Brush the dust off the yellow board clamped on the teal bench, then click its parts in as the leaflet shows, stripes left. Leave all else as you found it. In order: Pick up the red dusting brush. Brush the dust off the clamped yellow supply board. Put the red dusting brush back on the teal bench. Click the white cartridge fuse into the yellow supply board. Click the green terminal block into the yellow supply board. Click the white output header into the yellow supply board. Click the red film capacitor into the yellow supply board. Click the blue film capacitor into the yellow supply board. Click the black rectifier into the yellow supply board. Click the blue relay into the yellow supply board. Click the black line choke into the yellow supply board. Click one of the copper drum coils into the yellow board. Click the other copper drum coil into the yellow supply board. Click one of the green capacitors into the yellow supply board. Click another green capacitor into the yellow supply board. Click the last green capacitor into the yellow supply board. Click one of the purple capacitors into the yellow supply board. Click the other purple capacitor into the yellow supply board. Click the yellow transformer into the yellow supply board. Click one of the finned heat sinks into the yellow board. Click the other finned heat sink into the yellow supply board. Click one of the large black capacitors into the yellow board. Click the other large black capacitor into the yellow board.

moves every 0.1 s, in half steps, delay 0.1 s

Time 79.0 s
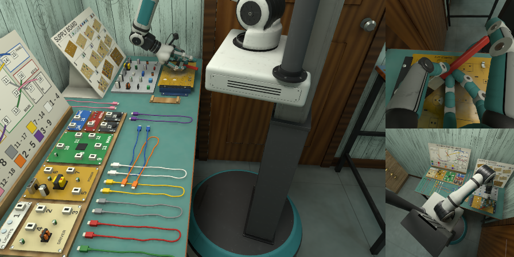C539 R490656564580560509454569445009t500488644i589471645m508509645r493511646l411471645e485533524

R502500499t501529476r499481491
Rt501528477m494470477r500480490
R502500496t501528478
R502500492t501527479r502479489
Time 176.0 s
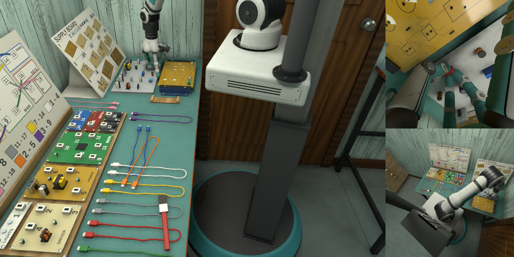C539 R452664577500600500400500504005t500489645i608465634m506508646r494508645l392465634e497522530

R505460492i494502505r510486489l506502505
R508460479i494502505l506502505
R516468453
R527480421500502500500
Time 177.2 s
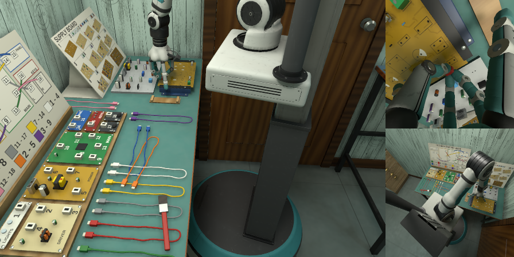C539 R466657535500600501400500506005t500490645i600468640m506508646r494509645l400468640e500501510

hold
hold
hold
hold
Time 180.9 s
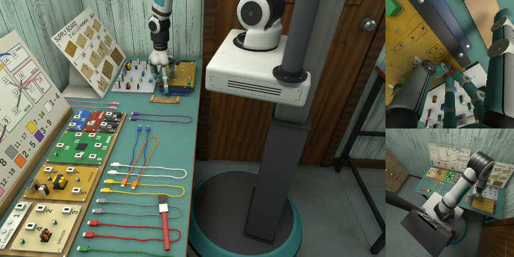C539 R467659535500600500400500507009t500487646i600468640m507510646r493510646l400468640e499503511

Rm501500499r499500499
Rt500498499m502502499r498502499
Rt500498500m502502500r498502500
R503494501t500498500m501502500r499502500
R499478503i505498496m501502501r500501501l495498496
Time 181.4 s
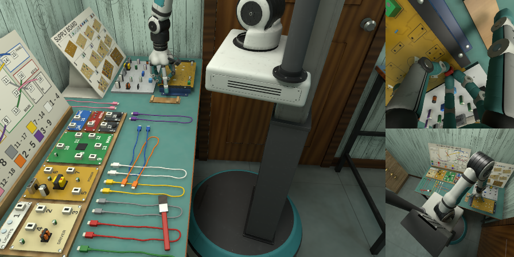C539 R467659535500600500400500507014t500485646i600468640m509512646r491512645l400468640e499502511

R494462509t500499501i507498494r500501501l494498496
R473454528t500499501i507498494m501502501r499501501l490497492
R452458552i509497493
R429474576500498500500i507498494
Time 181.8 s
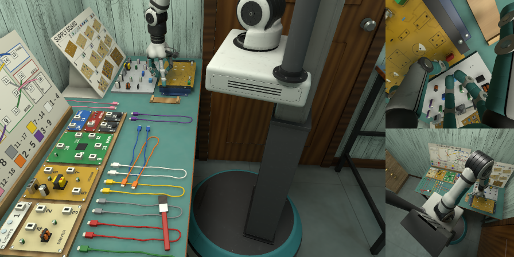C539 R461650541500600500400500507017t500484646i607465634m510513646r490513646l392465634e502500510

R414494587l496498496
R416506586500498500500i503499498l497499497
R429512576500498500500
R455524548501498502500l497499497
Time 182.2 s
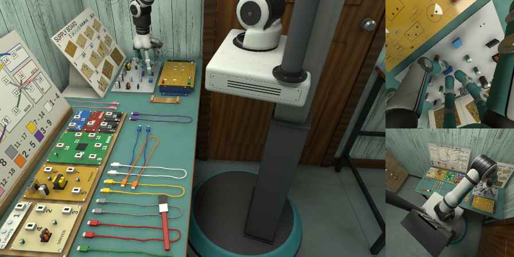C539 R443651559501600500400501505017t500483646i613463629m510514647r490513646l390464632e495511517

R480530521
R494518506
R500504500i502499498
hold
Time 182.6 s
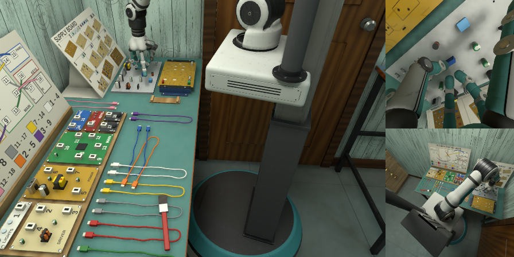C539 R440655562500600500400500504017t500483646i611464631m510514647r490513646l389464631e493516520

hold
Ri500500499
hold
hold
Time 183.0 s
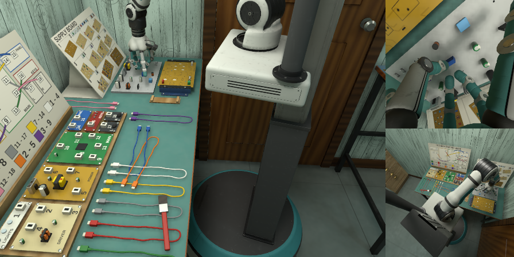C539 R440655562500600500400500504017t500483646i612464630m510514647r490513646l389464631e493516520

R502514499
R502528499i500500501
R502534499
R500530500i500500501
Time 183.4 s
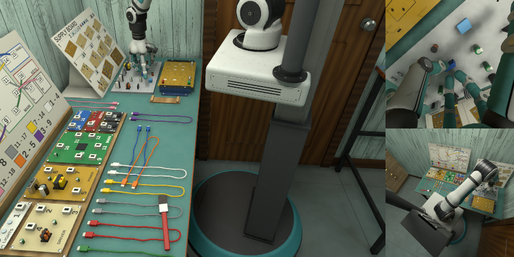C539 R440660562500600500400500504017t500483646i613463629m510514647r490513646l389464631e491519521

R502520499
hold
Ri501500499
hold
Rt500502500m499499500r501499500
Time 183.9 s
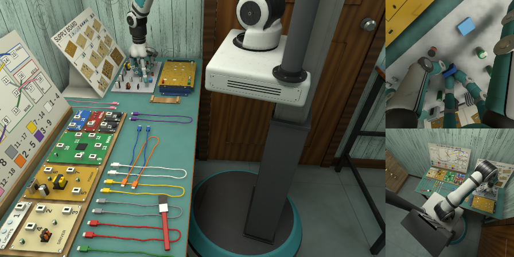C539 R440663562500600500400500504017t500483646i611464631m510514647r490513646l389464631e490521521

Rt500505500m497496500r503497500
hold
Rt500505500m497496500r503496500
Rt500500499m499499500r503496500
Rt500505497i501499499m497496497r502496498l499500499
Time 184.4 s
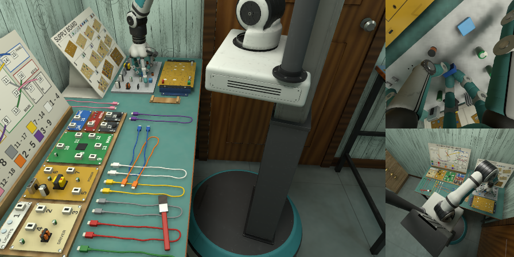C539 R440663562500600500400500504010t500488647i611464631m508511647r492511647l389464630e490521521

Rt500514491i499500501m492489492r507490492l502501501
Rt500522485i496501504m489484487r511485487l504501504
R502496499t500522485i493502506m489484487r511485487l506502505
R502482499i493502506l505502504
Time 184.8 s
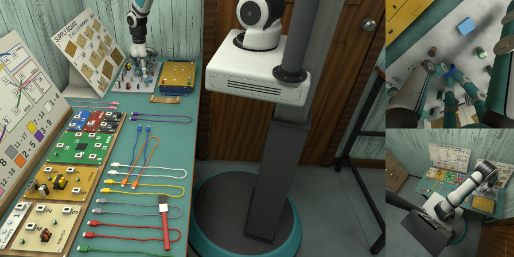C539 R440663562500600500400500504006t500489646i609465633m506509646r494509646l393465634e490521521

R503466498i494502505l505502504
R513460494i495502504l506502504
R525462487
R551472469
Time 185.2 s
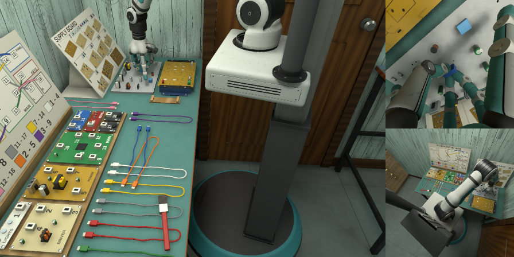C539 R442657561500600501400500504006t500489646i602467639m506509646r494509645l400468640e493514519

R577482453m490484488r510485488l504501502
R594492443i499500501l505501503
R604496440497502499500
R605498439l504501502
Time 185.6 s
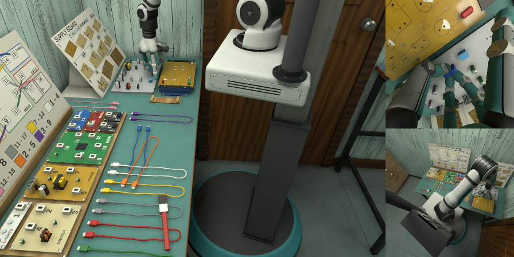C539 R459654550499600500400499505006t500489646i600468640m506509646r494509645l405469642e501503515

R603500438
R596502442
R584506449l502501501
R560512464499502498500
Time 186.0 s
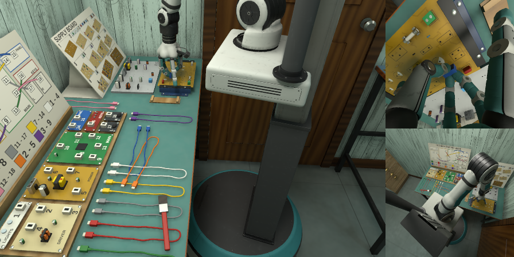C539 R480654538499600500400499505006t500489646i599467640m506509646r494509645l408470644e509496512

R539516479
R518510491
hold
hold
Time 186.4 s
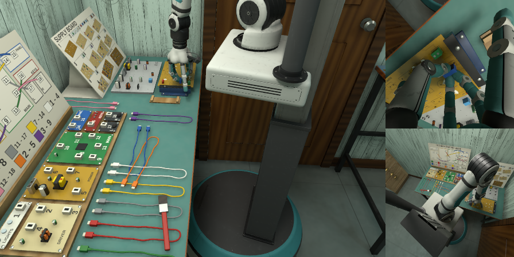C539 R487657534500600499400500506006t500489646i599467640m506509646r494509645l409471645e509497513

hold
hold
R502502499500498500500
R502504499500496500500
R502504499
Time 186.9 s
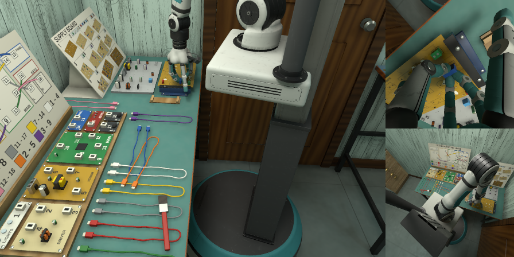C539 R487657534500600499400500505006t500489646i599467640m506509646r494509645l409471645e508497514

R502502499
R502502499
R502504499
hold
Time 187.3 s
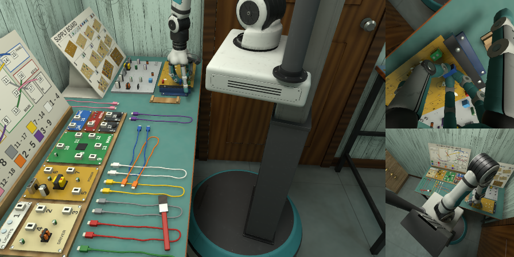C539 R487658533500600499400500504006t500489646i599467640m506509646r494509645l409471645e508498514

hold
Rm491483488r509484488l501500500
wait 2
R502506499
R502510499
R502512499
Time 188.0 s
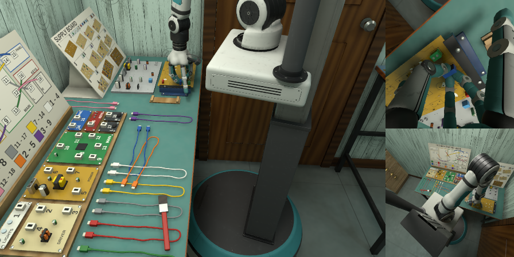C539 R487659533500600499400500504006t500489646i599467640m506509645r494509645l410471645e507498514

R502516499
hold
R502512499m489484488r510485489l501500500
R502506499500500500500
R502500499
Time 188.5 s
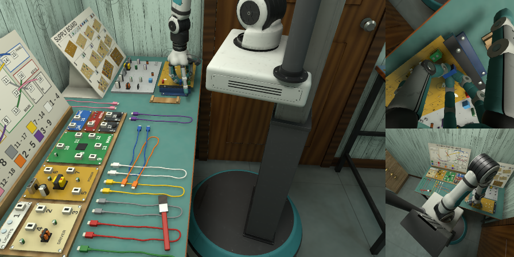C539 R487659533500600500400500504006t500489645i599467640m506509645r494509645l411471645e507498514

hold
hold
R502498499
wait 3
Rt500518488m491486489r509487489
Rt500508496m496494496r504494496
Rt500499500m500501500r500500501
Rr500501500
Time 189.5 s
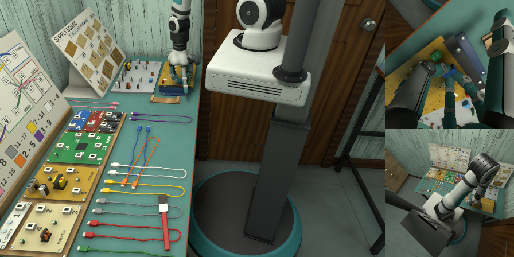C539 R487658533500600500400500504008t500488646i599467640m506510646r493510646l411471645e507498514

Rm501500500
Rt500500499m500500499r500500499
Rt500498499i501500499m501502499r499501499l498500499
Rm501502500r498502500
Rt500498500r499501500
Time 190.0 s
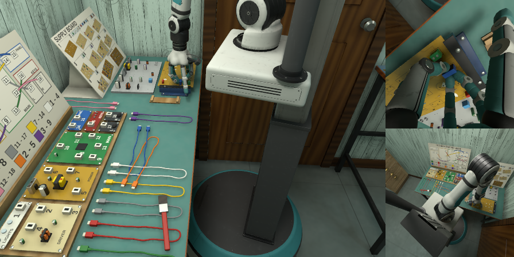C539 R487659533500600500400500504013t500485645i600468640m508512646r492512645l410471644e507498514

R500486500i505498496m501501501r499501501l491497496
R496468500t500499501i509497493m501501501r499501501l488496493
R476456498t500499501i510497492m502501500l485495490
R449454496t500499501i508498494r499501500l488496491
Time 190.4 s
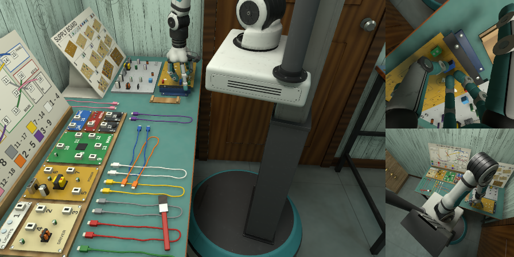C539 R484653533500600500400500504016t500484646i607465634m509513646r491513646l399467638e510494510

R415468495i505499496l491497493
R389486494i502499498l494498496
R378498492l496499497
R375500491i501499499l497499498
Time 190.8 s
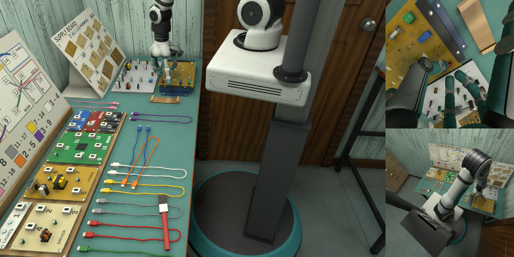C539 R462649532501600500400501504018t500483647i611464631m510514646r490514646l389464631e502497505

R385506492501498502500i502499498
R400512493
R432522496i501500499
R468530498
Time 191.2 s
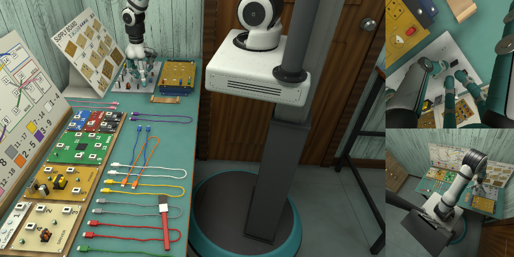C539 R440652530501600500400501504018t500483647i613463629m510514646r490514646l388464630e492505504

R491524501
hold
hold
hold
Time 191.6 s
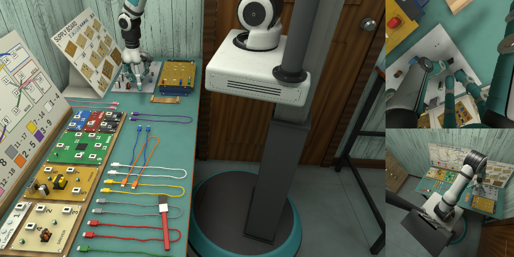C539 R439655530500600500400500503018t500483647i613463629m510514646r490514646l388464630e489508504

hold
R503514501
R503528501
R501534502
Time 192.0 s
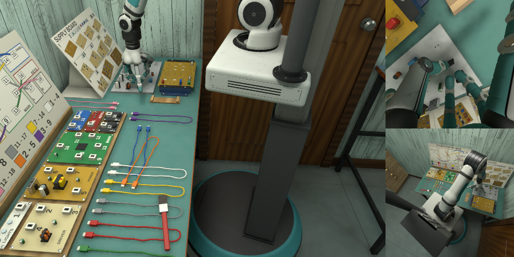C539 R439658531500600500400500503018t500483647i613463629m510514646r490514646l388464630e488510505

R501532502
R502520499
hold
hold
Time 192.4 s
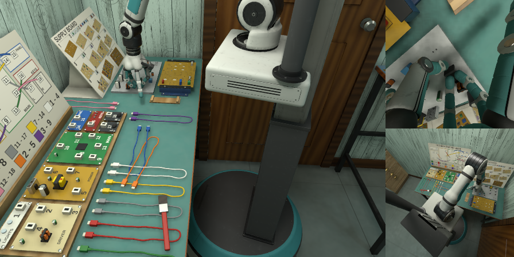C539 R439663531500600500400500503018t500483647i613463629m510514646r490514646l388464630e486513506

hold
Rt500502500r501499500
Rt500505500m498497500r503496500
Rt500505500
Rt500505500m498497500r503496500
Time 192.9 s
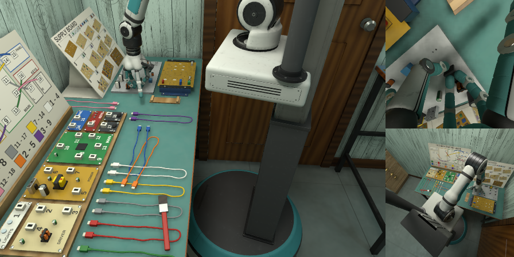C539 R439663530500600500400500503012t500487647i613463629m509512646r492511647l388464630e486513506

Rt500505500m497497500r503496500
Rt500505500m497497500r503496500
Rm497496500r503495500
Rt500502499m499499500r501498499
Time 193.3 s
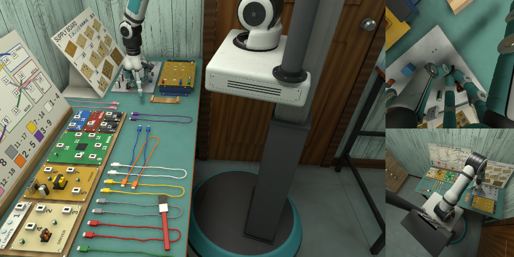C539 R439663531500600500400500503006t500491648i613463629m507510647r494509648l388464630e486513506

Rt500510493i498501502m495493495r506492494l501500500
Rt500519487i495502505m490487489r511486488l503501503
R503496501t500524482i494502505m487483485r514482484l505502505
R503476501t500523484i494502505m488484487l506502505
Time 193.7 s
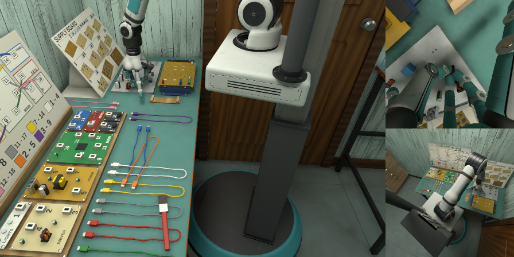C539 R439663531500600500400500503002t500493646i609465633m507508646r495507647l392465634e486513506

R505456501i494502505l506502505
R518448506500502500500i494502505
R541452510i494502505l504501503
R579466522
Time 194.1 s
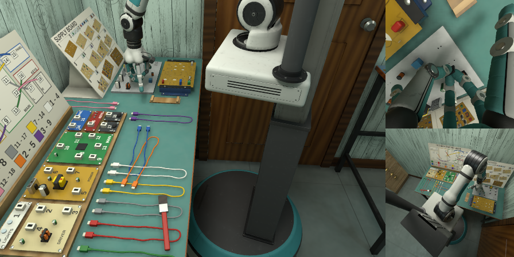C539 R443653532500600500400500504002t500493646i602467639m507508646r495507647l398467639e492505505

R613482532498502501500
R631494535
R634498536500502500500
R628502535
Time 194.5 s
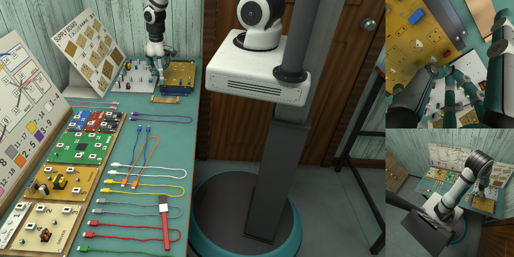C539 R469651539499600500400499506002t500493646i600468640m507508646r495508647l400467640e505497510

R615508531
R583518522501502497500
R550524514
R522516505
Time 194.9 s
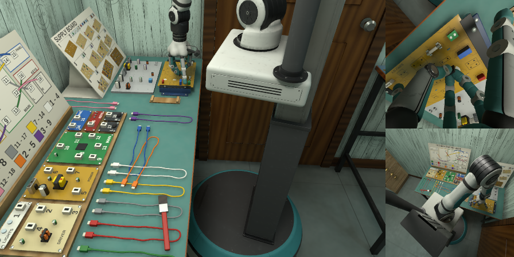C539 R488655544499600500400499507002t500493646i600468640m507508646r495508647l400467640e512497517

hold
hold
Rm489485488r513482485
hold
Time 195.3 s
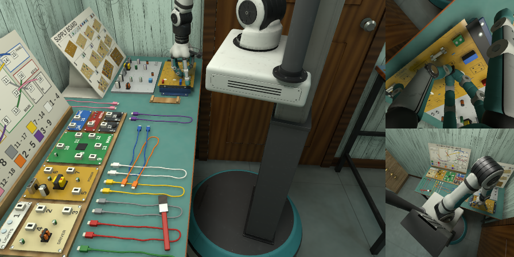C539 R488655544500600500400500507002t500493646i600468640m507508646r495507647l400467640e512497517

hold
R503504501500494500500
R503508501500490500500
R501508502
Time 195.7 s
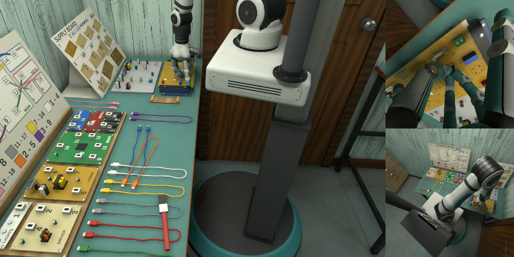C539 R489656544500600500400500503002t500493646i600468640m507508646r495507647l400467640e512498518

R500506500
R502504499
R502504499
hold
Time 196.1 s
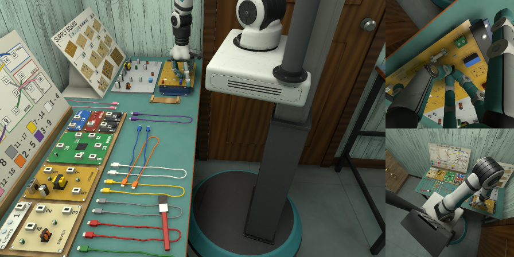C539 R489658544500600500400500502002t500493646i600468640m507508646r495507647l400467640e511499519

R502502499
R502502499m489486489r513481484
hold
hold
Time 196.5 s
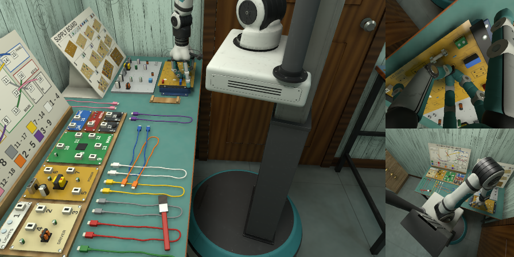C539 R489658544500600500400500502002t500493646i600468640m507508646r495507647l400467640e511499519

R503506501
R503512501
R502514499
R502516499
R500516500t500522484m488485487r512483486
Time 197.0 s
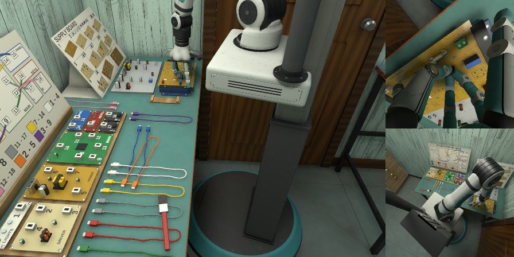C539 R489659544500600500400500502002t500493646i600468640m507508646r495507646l400467640e510500520

hold
R500508500
R500502500
R500502500
hold
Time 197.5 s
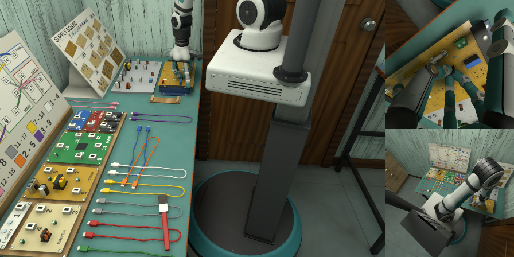C539 R489658544500600500400500502002t500493646i600468640m506508646r495507646l400467640e511500519

hold
R500500500
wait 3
R502498499
hold
hold
Rm489485487r512483486
Rt500516489m492489491r508487490
Rt500505498m499497498r502496498
Rt500499500m501500500r499500500
Rm502500500r498500500
Rt500500499m501500499r498500499
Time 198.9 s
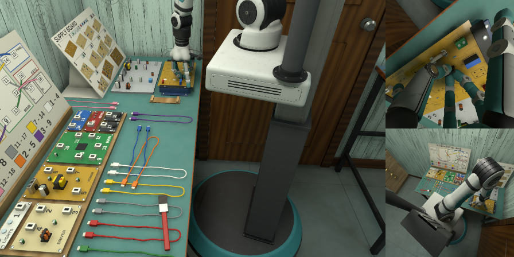C539 R489658544500600500400500502006t500491647i600468640m508510646r493509647l400467640e511499519

Rt500500499m501500499r499501499
Rt500497499m502502499r498503499
Rm502503500r498503500
Rr499502500
Rt500498501i505498496m500501501l495498496
